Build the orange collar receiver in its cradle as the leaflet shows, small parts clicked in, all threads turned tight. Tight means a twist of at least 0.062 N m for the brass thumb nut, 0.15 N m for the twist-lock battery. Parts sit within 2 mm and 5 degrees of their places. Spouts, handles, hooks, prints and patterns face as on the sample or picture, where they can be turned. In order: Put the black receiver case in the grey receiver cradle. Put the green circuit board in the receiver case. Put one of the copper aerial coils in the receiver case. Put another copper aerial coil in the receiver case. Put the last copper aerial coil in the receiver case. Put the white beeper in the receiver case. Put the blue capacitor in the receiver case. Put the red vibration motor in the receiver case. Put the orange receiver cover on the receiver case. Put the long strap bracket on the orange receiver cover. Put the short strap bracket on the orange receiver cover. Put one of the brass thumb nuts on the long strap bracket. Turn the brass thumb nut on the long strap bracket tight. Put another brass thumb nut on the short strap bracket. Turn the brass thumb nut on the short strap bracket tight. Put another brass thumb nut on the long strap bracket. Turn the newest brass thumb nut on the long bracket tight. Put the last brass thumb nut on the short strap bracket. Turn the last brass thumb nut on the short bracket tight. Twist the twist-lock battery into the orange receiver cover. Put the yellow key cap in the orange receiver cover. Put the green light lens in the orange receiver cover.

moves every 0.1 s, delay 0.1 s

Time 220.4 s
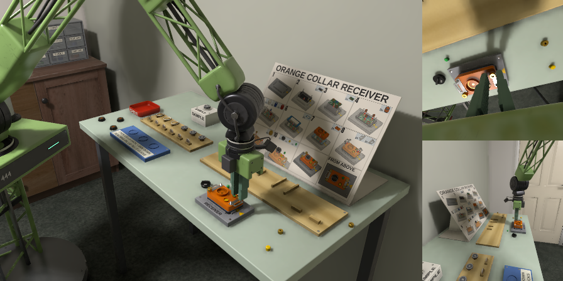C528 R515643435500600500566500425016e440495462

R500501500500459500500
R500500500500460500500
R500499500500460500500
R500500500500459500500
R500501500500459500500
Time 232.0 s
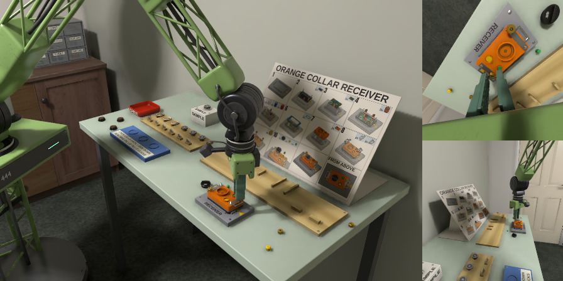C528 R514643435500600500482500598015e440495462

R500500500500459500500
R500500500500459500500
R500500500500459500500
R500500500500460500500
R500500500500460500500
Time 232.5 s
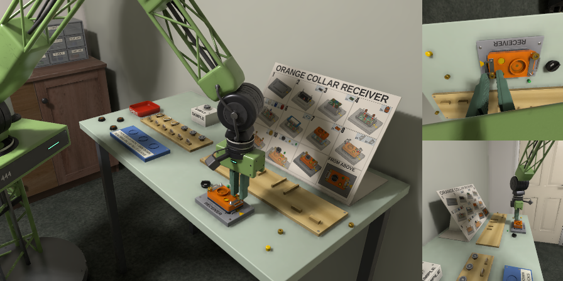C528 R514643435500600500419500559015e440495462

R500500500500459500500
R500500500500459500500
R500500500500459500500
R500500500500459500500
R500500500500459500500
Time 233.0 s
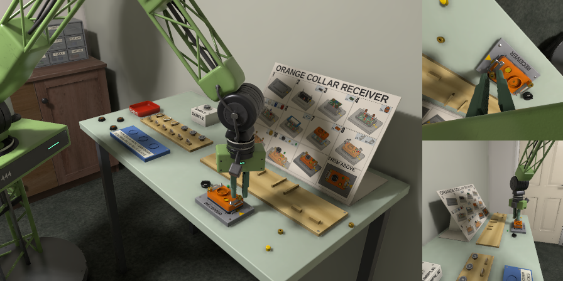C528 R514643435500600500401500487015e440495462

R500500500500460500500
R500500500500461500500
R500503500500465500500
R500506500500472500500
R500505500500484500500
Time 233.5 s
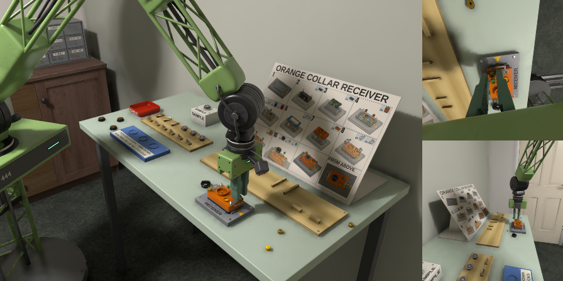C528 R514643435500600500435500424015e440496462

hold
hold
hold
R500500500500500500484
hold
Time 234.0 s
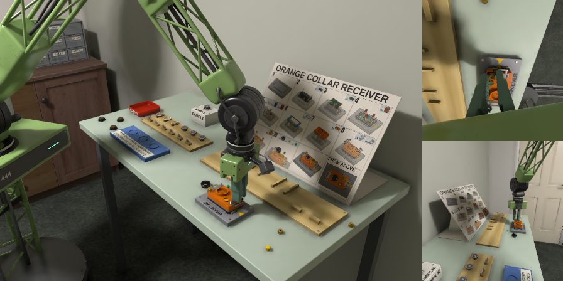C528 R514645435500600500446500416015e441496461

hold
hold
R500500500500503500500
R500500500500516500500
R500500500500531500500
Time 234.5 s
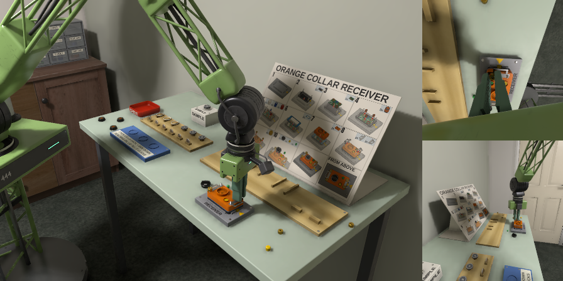C528 R514645435500600500445500417010e441496461

R500500500500538500500
R500500500500539500500
R500500500499539500500
R500500500499539500500
R500500500500539500500
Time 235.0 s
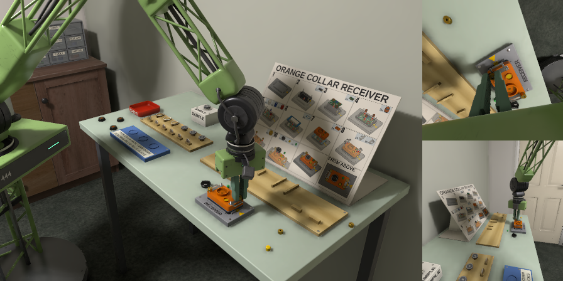C528 R515645435500600500405500468010e441496461

R500500500500540500500
R500500500500540500500
R499500500500539500500
R499500499500539500500
R499500499500539501500
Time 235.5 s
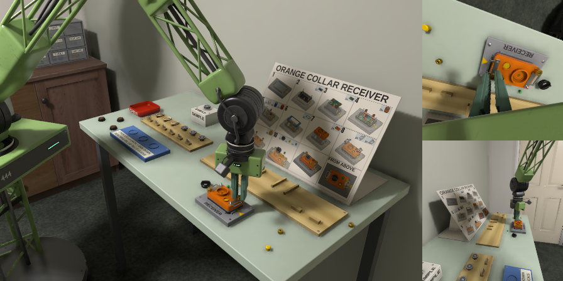C528 R515645435500600500408500540010e440496461

R500500499500539501500
R500500500500539501500
R499500500500540500500
R499500500500540500500
R499500500500539501500
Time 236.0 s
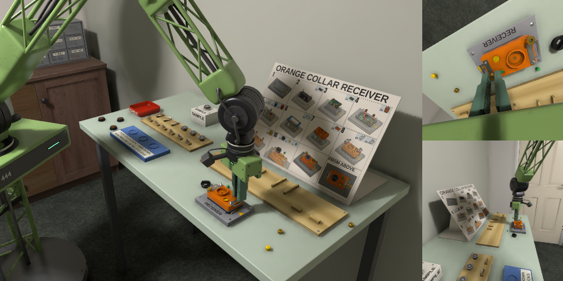C528 R515645435500600500459500591010e440496461

R499500500500539501500
R499500500500539501500
R499500500500539500500
R499500500500539501500
R499500500500540500500
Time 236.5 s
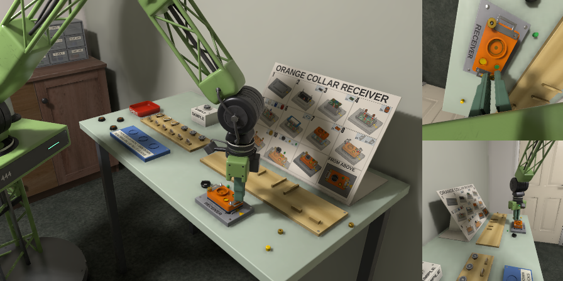C528 R515645435500600500531500595010e440496461

R499500500500540500500
R499500500500539500500
R499500501500539501500
R500500501500539500500
R500500501501539500500
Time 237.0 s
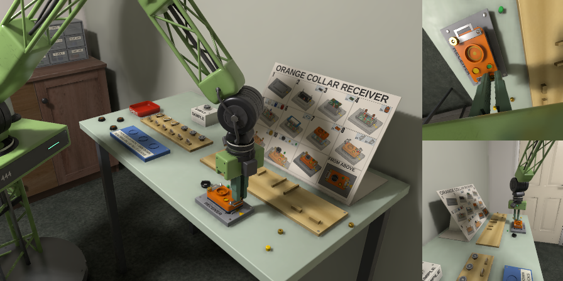C528 R515645435500600500587500550010e441496462

R499500500501539500500
R499500500500540500500
R500500500500540500500
R500500501501539500500
R500500500500539500500
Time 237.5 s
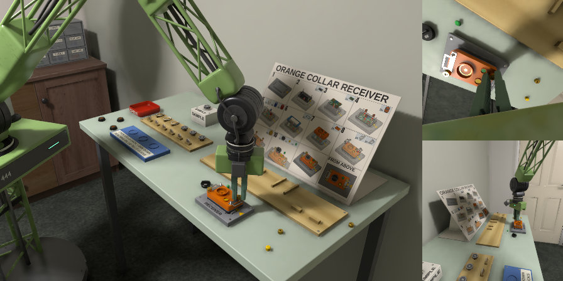C528 R514645435500600500598500478010e440496462

R500500500500539500500
R500500500500539500500
R500500500500539500500
R500500501500540500500
R500500500500540500500
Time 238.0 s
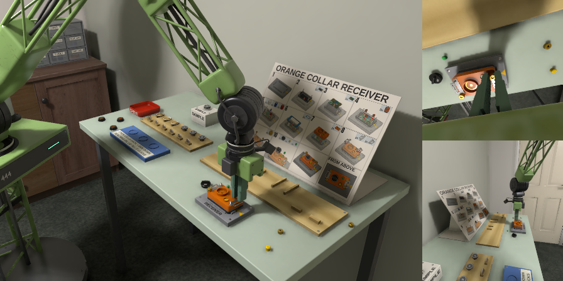C528 R514645435500600500558500419010e441496461

R500500500500539500500
R500500500500539500500
R500500500500537500500
R500500500500523500500
R500500500500508500500
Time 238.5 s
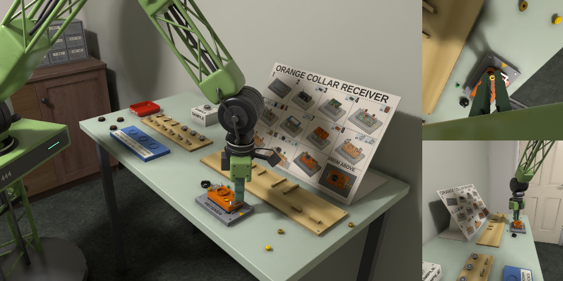C528 R514645435500600500490500401010e441496461

hold
hold
R500500500500500500510
R500500500500500500506
hold
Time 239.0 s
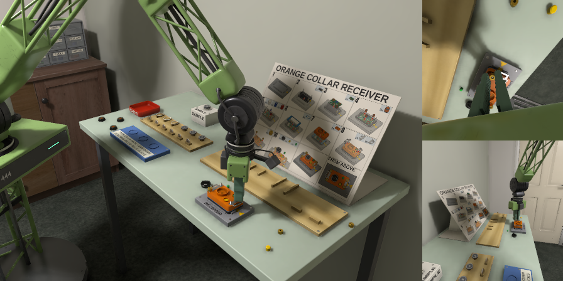C528 R514645435500600500482500402016e441496461

hold
R500498500500494500500
R500494500500483500500
R500494500500473500500
R500497500500465500500
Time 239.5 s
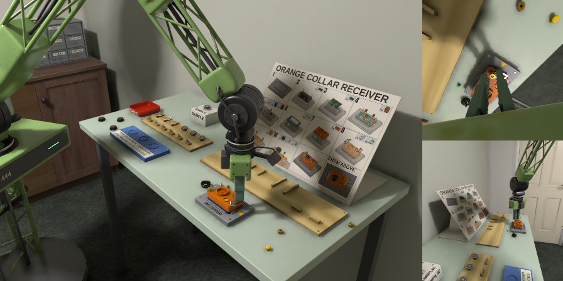C528 R514643435500600500499500400016e440496462

R500500500500460500500
R500500500500459500500
R500500500500459500500
R500500500500460500500
R500500500500460500500
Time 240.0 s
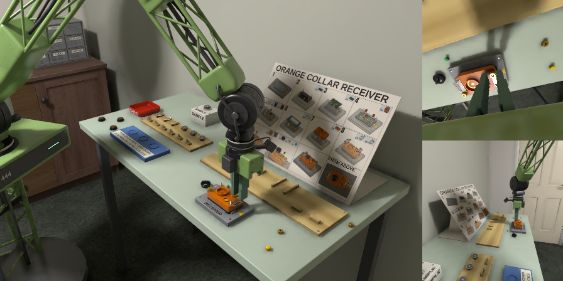C528 R514643435500600500567500425016e440495462

R500500500500459500500
R500500500500459500500
R500500500500459500500
R500500500500459500500
R500500500500459500500
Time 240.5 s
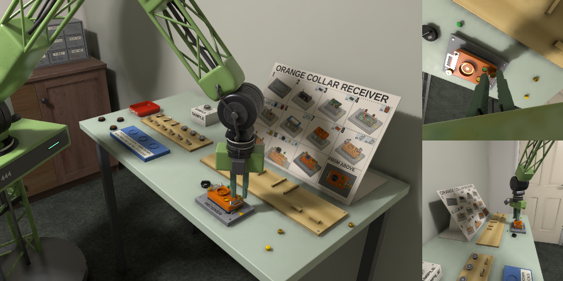C528 R514643435500600500600500492016e440495462

R500500500500460500500
R500500500500460500500
R500500500500459500500
R500500500500459500500
R500500500500459500500
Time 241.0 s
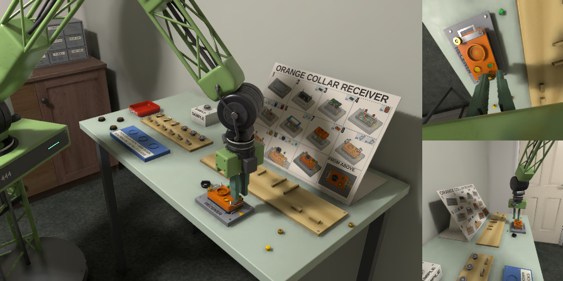C528 R514643435500600500578500563016e440495462

R500500500500459500500
R500500500500460500500
R500500500500460500500
R500500500500459500500
R500500500500459500500
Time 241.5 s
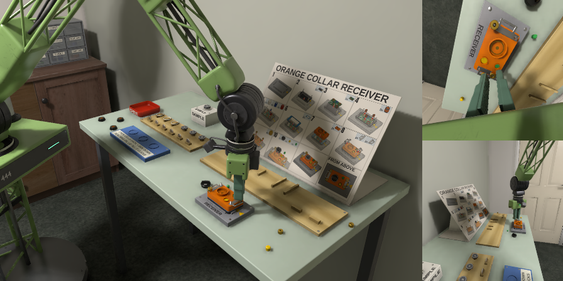C528 R514643435500600500513500599016e440495462

R500500500500459500500
R500500500499459500500
R500500500499459500500
R500500500500460500500
R500500500500460500500
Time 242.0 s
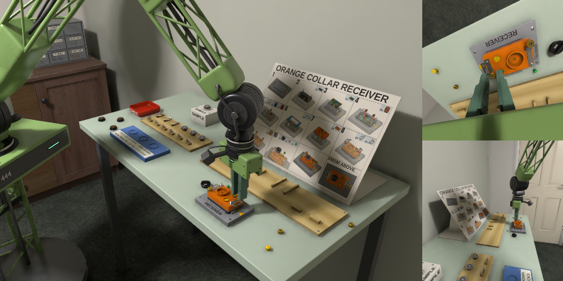C528 R515643435500600500440500580016e440495462

R500500500500459500500
R500500501500459500500
R500500500500459500500
R500500500500459500500
R500500500500460500500
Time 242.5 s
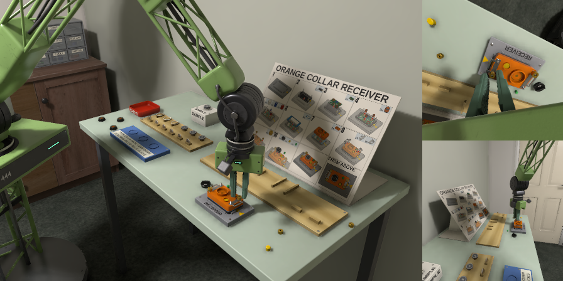C528 R514643435500600500401500517016e440495462

R500500500500460500500
R500500500500459500500
R500500500500459500500
R500500500500459500500
R500501500500462500500
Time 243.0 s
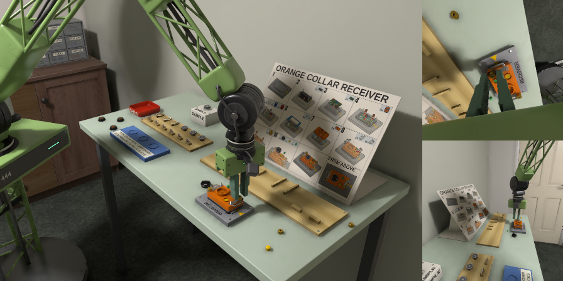C528 R514643435500600500417500444016e440495462

R500505500500468500500
R500506500500478500500
hold
R500500500500498500500
hold
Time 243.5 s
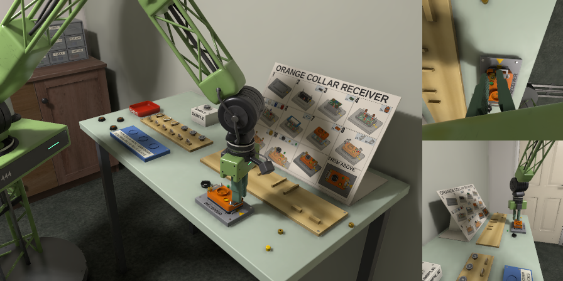C528 R514645435500600500446500416016e441496461

R500500500
R500500500500500500484
hold
hold
hold
R500500500
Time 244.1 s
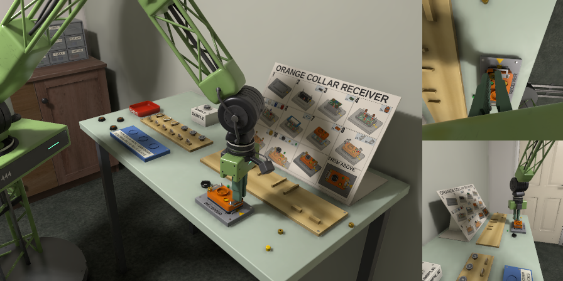C528 R514645435500600500447500415010e441496461

hold
R500500500500509500500
R500500500500525500500
R500500500500536500500
R500500500500539500500
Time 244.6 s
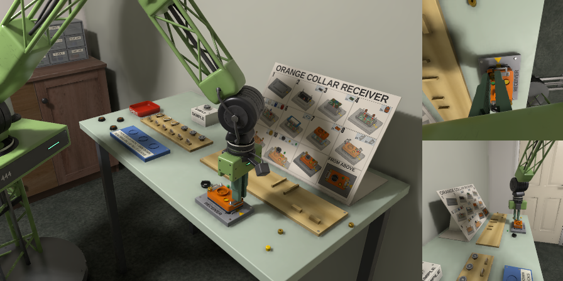C528 R514645435500600500428500431010e441496461

R500500500500539500500
R500500500500539500500
R500500500500539500500
R500500500500539500500
R500500500500539500500
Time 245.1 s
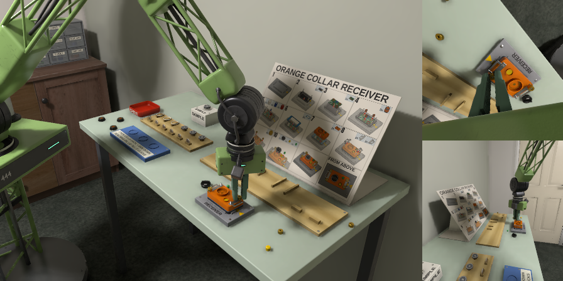C528 R515645435500600500400500497010e441496461

R499500500500539500500
R499500500500539500500
R500500500500540500500
R500500500500540501500
R500500500500539501500
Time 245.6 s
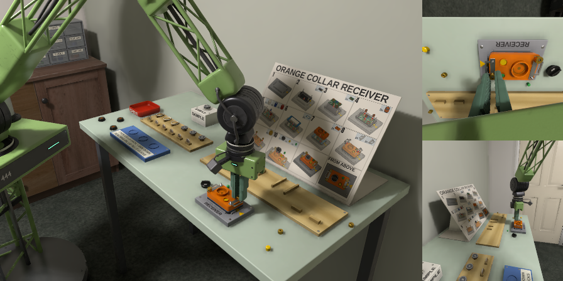C528 R515645435501600500424500565010e440496461

R499500500500539500500
R499500500500539500500
R499500500500539501500
R499500500500539501500
R499500500500540500500
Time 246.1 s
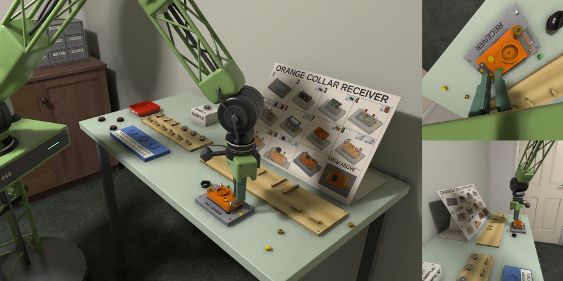C528 R515645435500600500487500599010e440496462

R499500500500540500500
R499500500500539501500
R499500500500539501500
R499500500500539500500
R499500500500539500500
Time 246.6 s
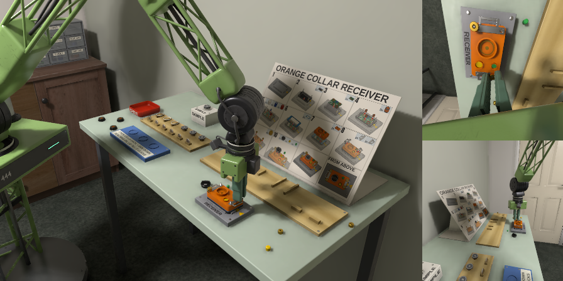C528 R515645435500600500557500582010e440496462

R499500500500540500500
R500500501501540500500
R500500501501539500500
R500501500500539501500
R499500500500539501500
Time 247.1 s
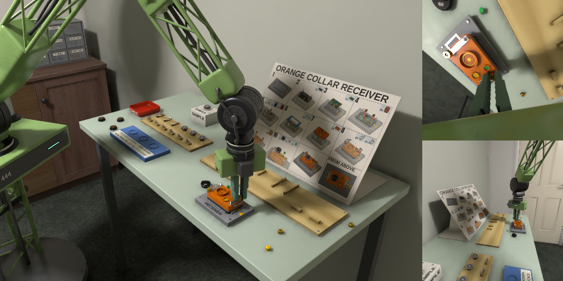C528 R515645435500600500597500523010e440496461

R500500500500539500500
R500500500500540500500
R500500500500540500500
R500500500500539500500
R500500500500539500500
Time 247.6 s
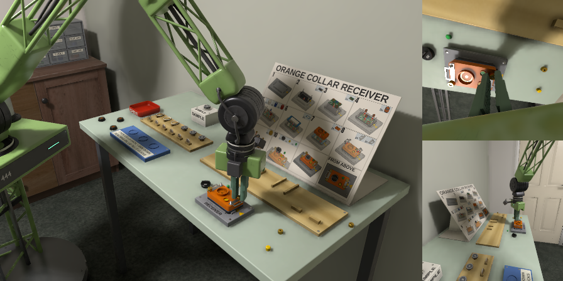C528 R514645435500600500587500451010e441496461

R500500500500539500500
R500500500500539500500
R500500500500539500500
R500500500500540500500
R500500500500540500500
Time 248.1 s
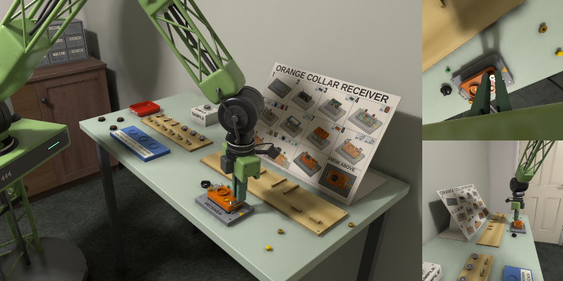C528 R515645435500600500532500405010e441496461

R500500500500539500500
R500500500500530500500
R500500500500515500500
hold
hold
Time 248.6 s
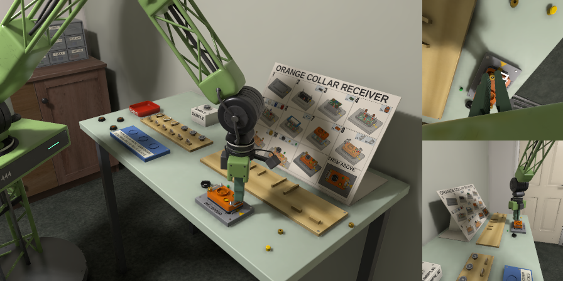C528 R514645435500600500483500402010e441496461

R500500500500500500510
R500500500500500500505
hold
hold
R500499500500498500500
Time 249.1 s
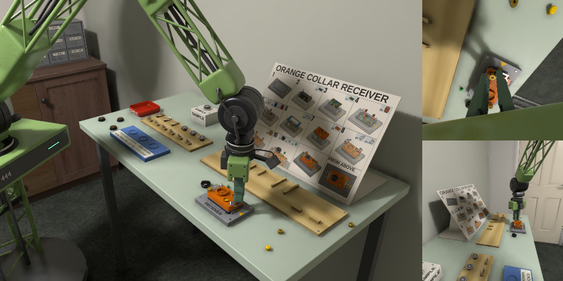C528 R514645435500600500483500402015e441496461

R500496500500489500500
R500494500500478500500
R500496500500468500500
R500499500500462500500
R500500500500460500500
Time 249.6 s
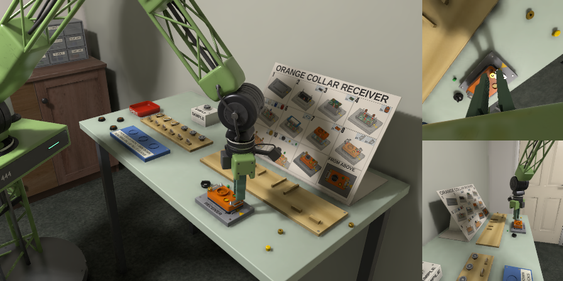C528 R515643435500600500520500402015e440496462

R500500501500459500500
R500500500500459500500
R500500500500459500500
R500500500500459500500
R500500500500460500500
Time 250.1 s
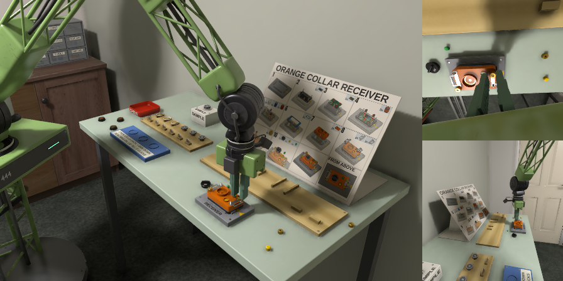C528 R515643435500600500582500443015e440495462

R500500500500460500500
R500500500500459500500
R500500500500459500500
R500500500500459500500
R500500500500459500500
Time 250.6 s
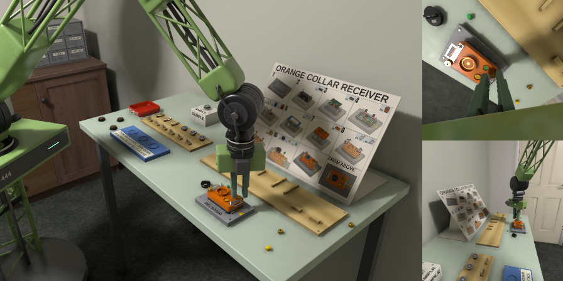C528 R515643435500600500599500515015e440495462

R500500500500460500500
R500500500500460500500
R500500500500459500500
R500500500500459500500
R500500500500459500500
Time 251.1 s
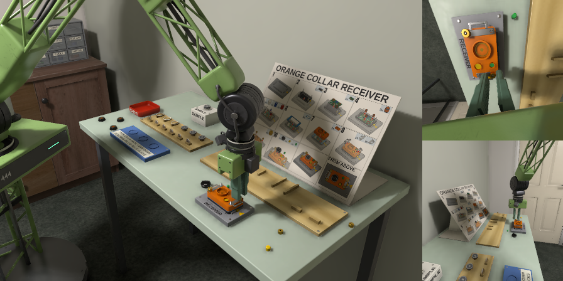C528 R515643435500600500561500579015e440495462

R500500500500459500500
R500500500500459500500
R500500500500460500500
R500500500500460500500
R500500500500459500500
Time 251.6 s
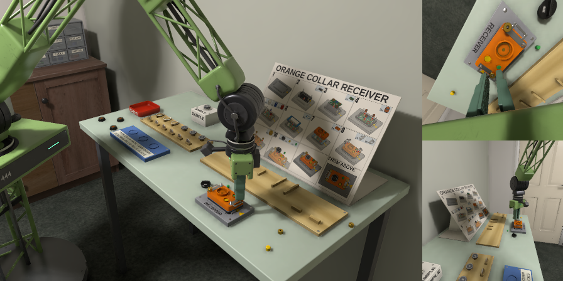C528 R515643435500600500490500599015e440495462

R500500500499459500500
R500500500499459500500
R500500500500459500500
R500500500500460500500
R500500500500460500500
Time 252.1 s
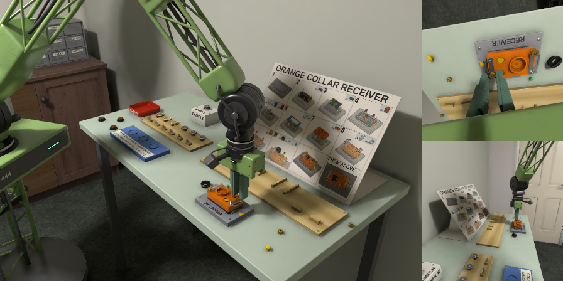C528 R515643435500600500424500565015e440495462

R500500501500459500500
R500500500500459500500
R499500500500459500500
R500500500500459500500
R500500500500459500500
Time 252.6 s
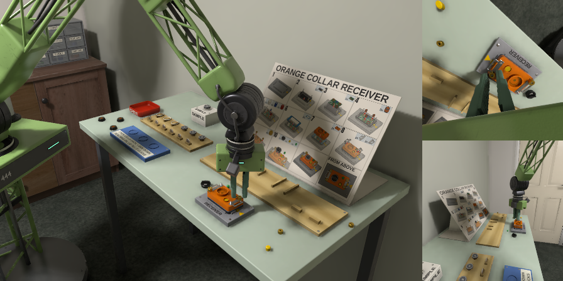C528 R514643435500600500400500494015e440495462

R500500500500460500500
R500500500500460500500
R500501500500460500500
R500503500500465500500
R500505500500472500500
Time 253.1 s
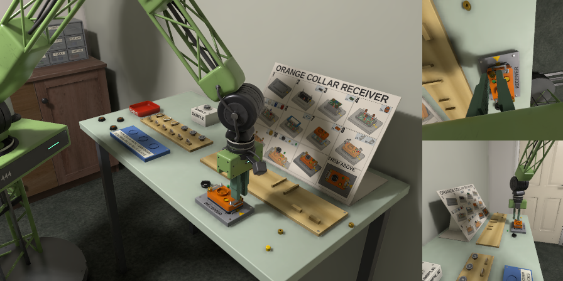C528 R514643435500600500431500428015e440496462

R500504500500484500500
hold
hold
hold
R500500500500500500484
hold
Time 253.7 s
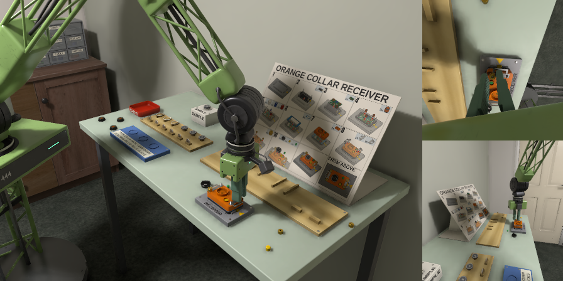C528 R514644435500600500446500416015e440496461

hold
hold
hold
hold
R500500500500516500500
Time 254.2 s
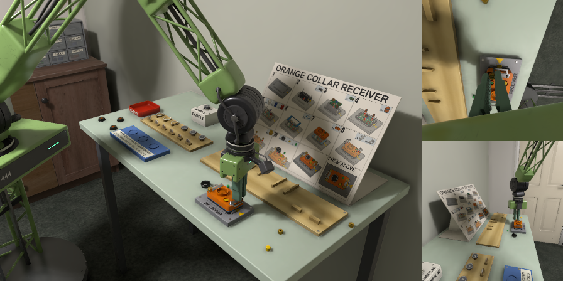C528 R514645435500600500446500416010e440496461

R500500500500533500500
R500500500500539500500
R500500500500539500500
R500500500500539500500
R500500500500540500500
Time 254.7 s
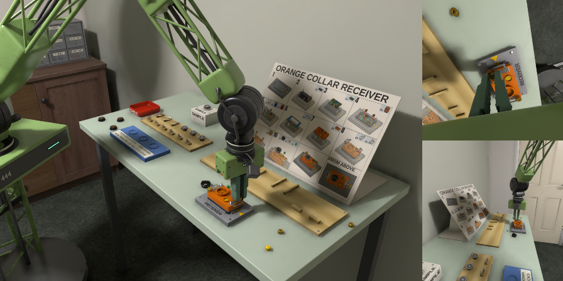C528 R514645435500600500411500454010e440496461

R500500500500540500500
R500500500500539500500
R500500499500539500500
R499500499500540500500
R499500500500540500500
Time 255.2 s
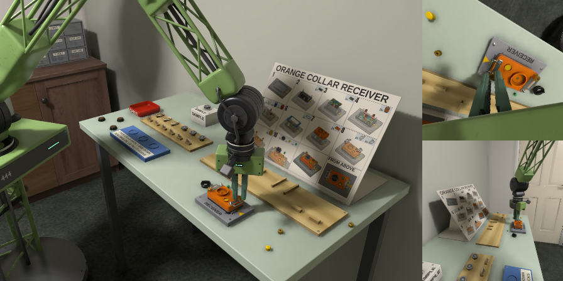C528 R515644435500600500403500526010e440496461

R499500500500540501500
R499501500500540501500
R499501500500538501500
R499501500500529500500
R499501500500520500500
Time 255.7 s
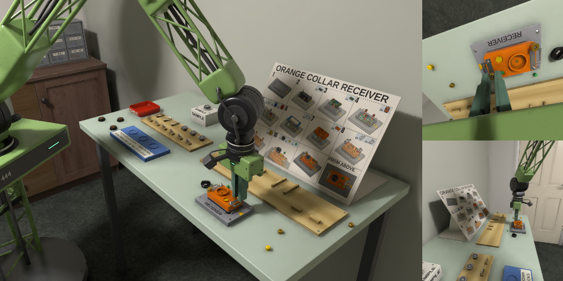C528 R515644435500600500444500583010e441496461

R499501500500515500500
R499501500500514501500
R499501500500514500500
R499501500500514500500
R499500500500514500500
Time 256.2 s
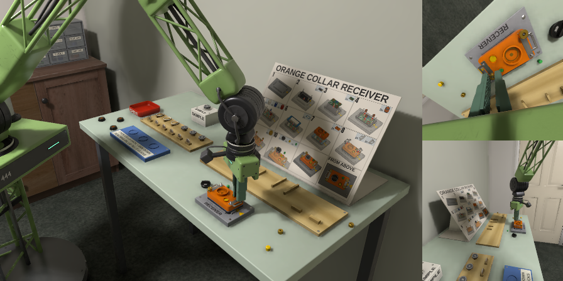C528 R515645435500600500471500596010e440496461

R500500501500514500500
R500500500500513500500
R500500500500513500500
R500500500500514500500
R500500500500516500500
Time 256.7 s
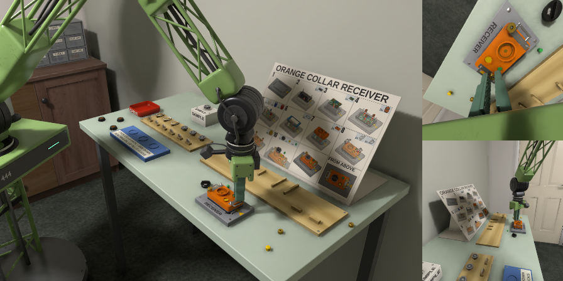C528 R514645435500600500495500600010e440496461

R500500500500524500500
R500500500500534500500
R500500500500539500500
R500500500500539500500
R500500500500530500500
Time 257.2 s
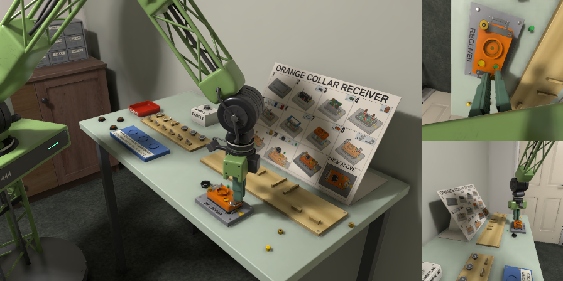C528 R514645435500600500544500590010e440496461

R500501500500519500500
R500500500500514500500
R500500500500514500500
R500500500500514500500
R500500500500516500500
